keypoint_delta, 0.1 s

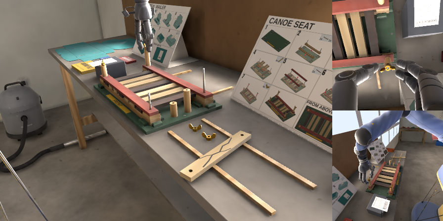R -108 280 1241, -1 100 -1, -35 0 94, 43, tips 0 -34 176, 15 32 178, -15 32 178. Base. Camera 1244, -3 43 90, 100 8 0

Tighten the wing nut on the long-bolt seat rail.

R500499500526500512475500489t500500500i500500500m500500500 B500500500
